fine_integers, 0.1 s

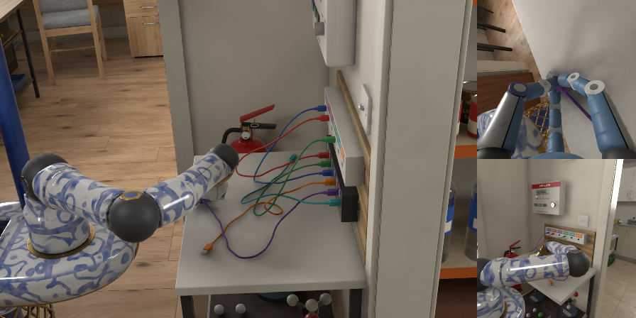R 385 195 883, -29 58 -76, 34 -68 -65, 7, tips 0 -7 145, 12 4 146, -13 5 146. Base. Camera 553 -1216 1763, -4 88 -48, 100 1 -6
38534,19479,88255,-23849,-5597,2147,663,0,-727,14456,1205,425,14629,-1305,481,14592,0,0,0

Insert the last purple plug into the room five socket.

38546,19491,90011,-23854,-5603,2145,0,0,-431,14353,-46,92,13980,-63,147,13995,-1,0,0
